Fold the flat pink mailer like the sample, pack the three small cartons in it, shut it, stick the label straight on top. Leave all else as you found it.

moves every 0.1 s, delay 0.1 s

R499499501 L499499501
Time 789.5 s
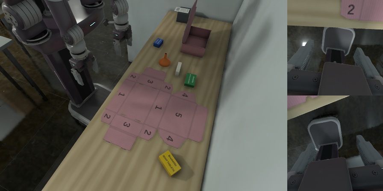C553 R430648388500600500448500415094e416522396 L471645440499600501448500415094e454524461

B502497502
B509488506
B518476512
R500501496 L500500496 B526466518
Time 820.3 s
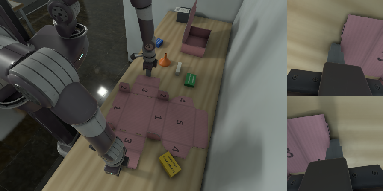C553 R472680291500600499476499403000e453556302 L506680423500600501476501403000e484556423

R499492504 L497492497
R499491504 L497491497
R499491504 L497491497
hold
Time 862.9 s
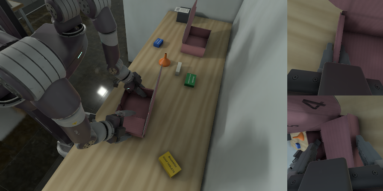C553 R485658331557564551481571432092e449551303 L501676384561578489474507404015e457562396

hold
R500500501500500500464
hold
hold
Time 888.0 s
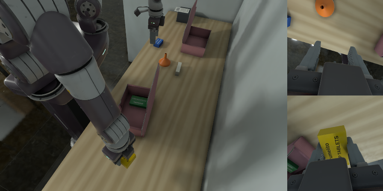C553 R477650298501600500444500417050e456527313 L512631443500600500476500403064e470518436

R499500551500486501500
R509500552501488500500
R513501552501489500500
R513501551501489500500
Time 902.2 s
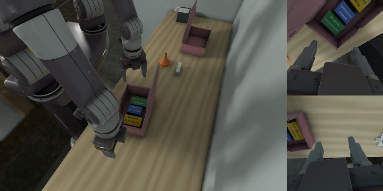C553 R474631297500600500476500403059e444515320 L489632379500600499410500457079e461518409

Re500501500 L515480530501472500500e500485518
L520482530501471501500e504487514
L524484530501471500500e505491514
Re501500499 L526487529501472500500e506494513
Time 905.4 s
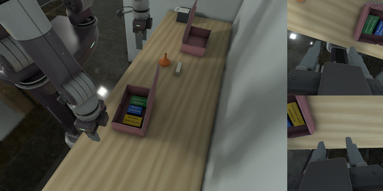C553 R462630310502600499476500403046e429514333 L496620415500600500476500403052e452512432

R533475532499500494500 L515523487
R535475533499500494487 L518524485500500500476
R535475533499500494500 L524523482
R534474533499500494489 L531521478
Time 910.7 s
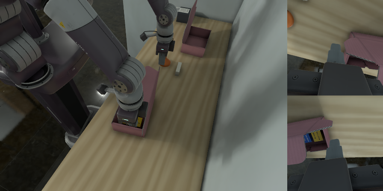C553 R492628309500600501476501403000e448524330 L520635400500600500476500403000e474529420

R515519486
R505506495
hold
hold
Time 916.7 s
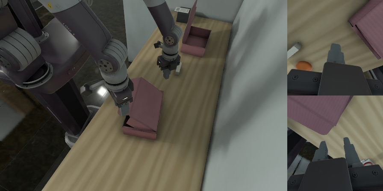C553 R480623330500600499561499421051e434514343 L529653391499600500405500469000e485546413

R513498538501472500512 L510508473500530499500
R514500541501472500500 L505510468500530499500
R513501542501472500512 L501514466500528499500
R513501542501472500500 L497526469499521499500
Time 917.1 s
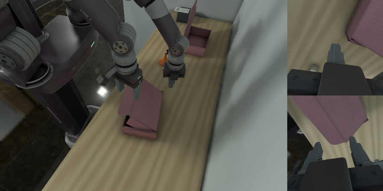C553 R486623347500600499588500453075e437515350 L532658378500600501401500513000e487555405

R512502539501474500500 L495534476499513500500
R508501525501484499500 L496524486
R502500510 L497509496
L498500499499500499500
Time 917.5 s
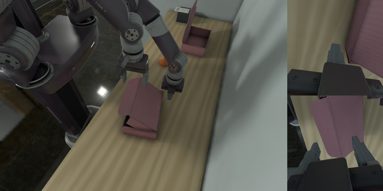C553 R489624357500600500597500476075e440517355 L531668372499600500403499524000e487564401

R499499501500500500500
hold
hold
R500514500500499501504 L496499502500499500500
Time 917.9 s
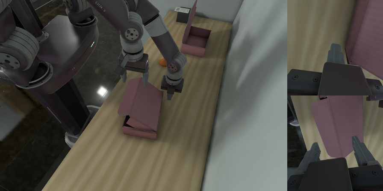C553 R489624357500600500597500476075e440517355 L531668372500600500403500525000e487564401

R501527500501498501508 L492499503500498500500
R501533500501498501500 L490499503500498500500
R501533500500498501503 L490499503500498500500
R501533500500498501500 L490500503500498500500
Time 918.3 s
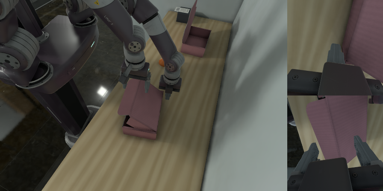C553 R490637357497600501598503479086e448524355 L528668373500600500402500522000e486561401

R501531500 L491499503500498500500
R500525500500499500500 L494499502
R499517501500500499500 L497499501
R500512501499500495500
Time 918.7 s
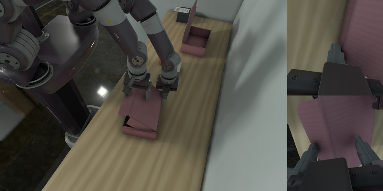C553 R490648357497600501598503480086e455531355 L525668373500600500402500520000e485560401

R502511500498500491500
R505510499498500491500
R507510498498500493500
R509509498499500497500
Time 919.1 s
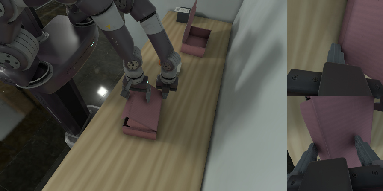C553 R492652357508600498598492480086e455533356 L525668373500600500402500520000e485560401

R510509498501500501500
R511507498501500504500
R509507498501500506500
R506506499501500506500
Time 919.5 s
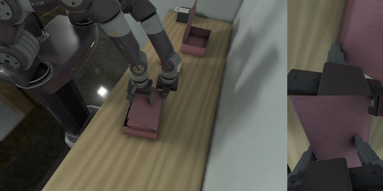C553 R497656356502600500598498480086e460538355 L525668373500600500402500520000e485560401

R502506500501500504500
R498506501501500502500
R495507502
R493509502500500500500
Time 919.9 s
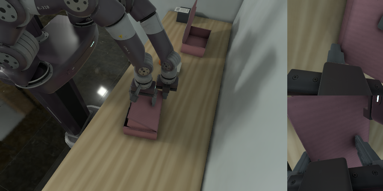C553 R497657356500600500598500480087e461540355 L525668373500600500402500520000e485560401

R490511503499500499507
R487512503500500499500
R487512503500500500500
R489510502501500504500
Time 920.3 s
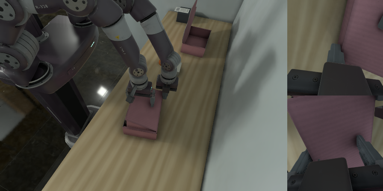C553 R495660356507600499598493480094e460540356 L525668373500600500402500520000e485560401

R491509502502500509500
R491510501502500512500
R491513502502500512500
R491515501502500511500
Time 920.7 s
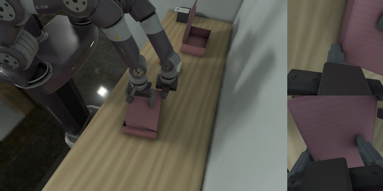C553 R495659356504600499598496480094e461540356 L525667373500600500402500520000e485560401

R491517501502500511500
R491518501
R491518501
hold
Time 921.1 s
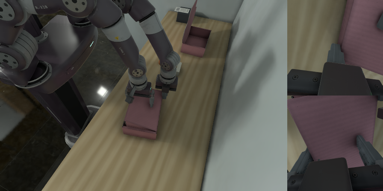C553 R495660356505600499598494480094e460541356 L525667373501600500402501520000e485561401

hold
hold
R495505502502500509500
R498495502501500505486
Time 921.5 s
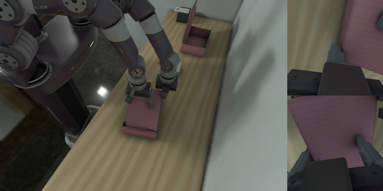C553 R494660357506600499598494480094e460540356 L525668373500600500402500520000e485560401

R497492502500499503500
R494494502500500501481
R492497502501500501500
R491501502501500501500
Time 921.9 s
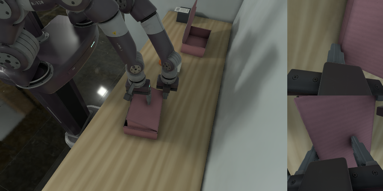C553 R494656357509600499598491481070e457537356 L525668373500600500402500520000e485560401

hold
hold
R496501501
hold
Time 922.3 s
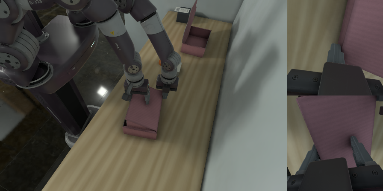C553 R493657357509600499598491481069e457537356 L525668373500600500402500520000e485560401

hold
hold
R495502502500501502508
R493503503500501502520
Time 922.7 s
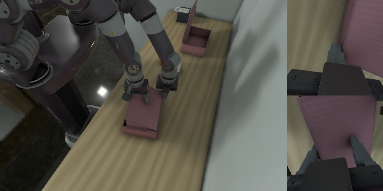C553 R492657358508600499598492480076e457537357 L525668373500600500402500520000e485560401

R492504503
R491505503
R491507503500500503500
R493507502501500505500
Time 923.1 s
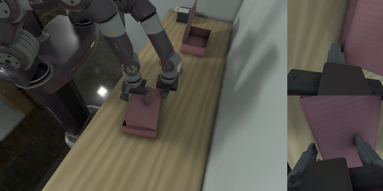C553 R490658358507600499598493480089e457538357 L525668373500600500402500520000e485560401

R495508501501500506500
R496508501502500507500
R497506501502500507500
R497506501502500507500
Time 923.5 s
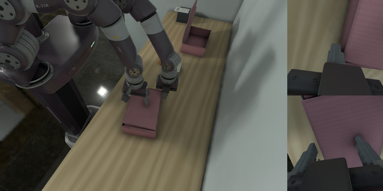C553 R489661359498600501598502480089e460541357 L525668373500600500402500520000e485560401

R497506500
R498505500500500502500
R498504500
hold
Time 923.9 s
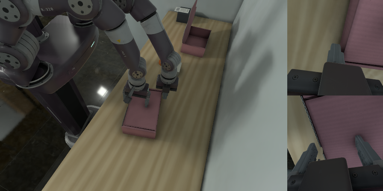C553 R489663359495600501598505480088e462542357 L525668373500600500402500520000e485560401

R498503500
hold
hold
R497488500504501500500
R495473500508502499500
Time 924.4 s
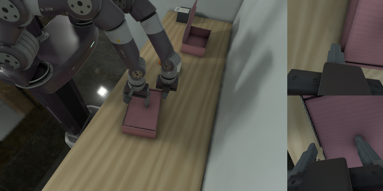C553 R489661359496600503598505479089e461541356 L525668373500600500402500520000e485560401

R494470500513503496500
R493474500516504494500
R494477499518505493500
R495479499518505493500
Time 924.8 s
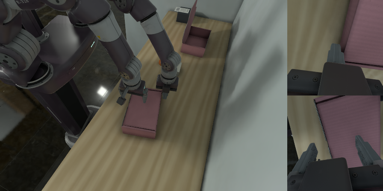C553 R486650358504597524597502474089e451533348 L525668373500600500402500520000e485560401

R495479500518505493500
R495479500518505493500
R495478499518505493500
R496479498516504493500
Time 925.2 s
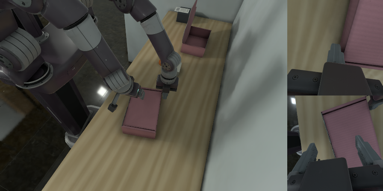C553 R484641358517586548594500467089e441531340 L525668373500600500402500520000e485560401

R497487499510502496500
R498495501504501499500
hold
hold
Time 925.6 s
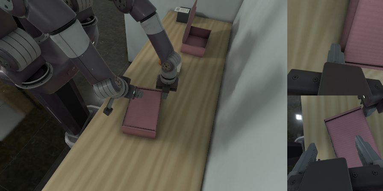C553 R484638358521581555593500464089e439531338 L525668373500600500402500520000e485560401

hold
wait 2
R498500501
hold
hold
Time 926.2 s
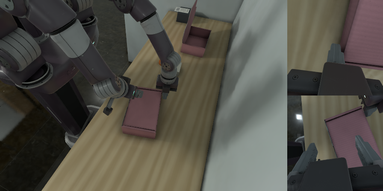C553 R484638358521581555593500464089e439531338 L525668373500600500402500520000e485560401

hold
R496500480497512505486 L501482500
R492502459494525511471 L503466501500501499500
R489502450493530514500 L503461509501505494500
R488502449492531514485 L502465520501509490510
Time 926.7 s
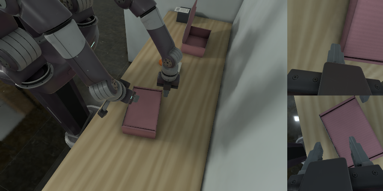C553 R482639347524586545583507444060e436528334 L526659374502600500402502522000e482551403

R488502450492531514500 L500478535502509491508
R488502450492531514485 L499491548503507493500
R488503450492530514500 L499497554503505494504
R488503450492530515485 L498498555502504494508
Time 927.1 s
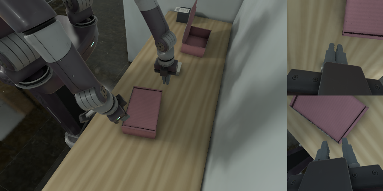C553 R477640325522594525548512413030e436524328 L526651389514599502407513533006e479540413

R487502450491531515500 L497499556501504494500
R485501449491531514485 L497499556500503494504
R485501450491531514500 L497498555499501495500
R486501453492529514500 L497498556498500495504
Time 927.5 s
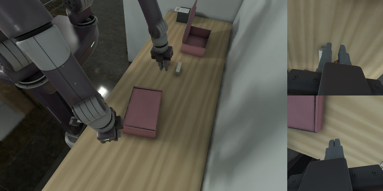C553 R472640304510599508504507400000e439523321 L525651413523597500410521538018e477534426

R491500470494519509500 L498498556498499494500
L499498556497497493504
L498497556496496493500
L498497556495496493504
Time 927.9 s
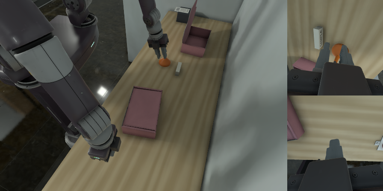C553 R469641293500600501481501402000e441524318 L524650435531595496411531534026e477531442

L498497556495495492500
L498497556495494492504
L498497556495493491500
L497497555495493490504
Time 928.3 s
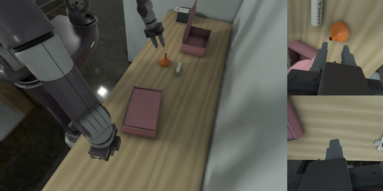C553 R469641294500600500481500402000e441524318 L522649459542590491413543524034e476531460

L497497556496494488500
L497497557496494488504
Re499500500 L497497555497495488500e489512545
L497497555497495487504
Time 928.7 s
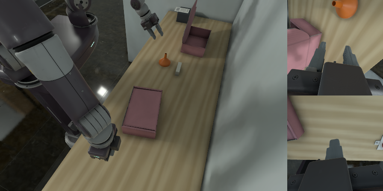C553 R469641294500600500481500402000e441524318 L521648482558581489420559513042e471535479

L496497555498497486500
L496497555500498485504
L496496554501500484500
L496496554502501484504
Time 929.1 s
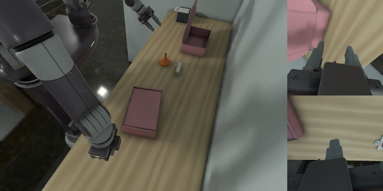C553 R469641294500600500481500402000e441524318 L520647505574567489434575509050e463544497

L496496554505503484500
L496496550506504485500
L496497530504503491500
L498498511
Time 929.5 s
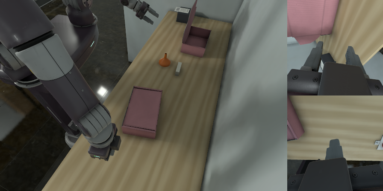C553 R469641294500600500481500402000e441525318 L518646527586550488452586517054e455555508

R499500498 L500498500
hold
hold
hold
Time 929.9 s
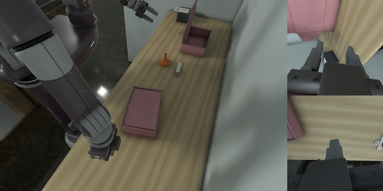C553 R469641294500600500481500402000e441525318 L518646528586549489453587518054e455555508

L499499499
hold
hold
hold
B500503500
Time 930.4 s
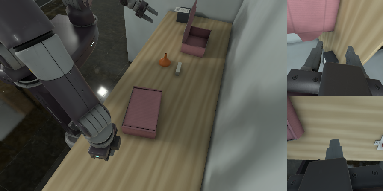C553 R469641294500600500481500402000e441525318 L518646527586549489453587518054e455555508

B502511500
L499499500 B504522500
L500501502500500500500 B506534500
R502498504 B507545500
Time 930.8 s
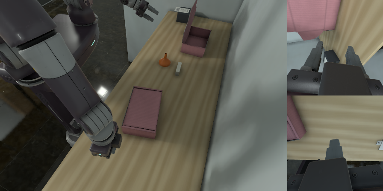C553 R471641299500600501481501402000e444525326 L520645532586549489453587518054e459554516

B508553500
B509559500
B510563500
B511565501
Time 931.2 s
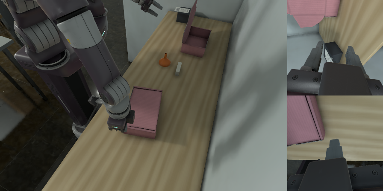C553 R481641321500600500481500402000e454525349 L530646555586549489453587518054e469554538

B511564501
B510561500
B509556500
L498497498 B508549500
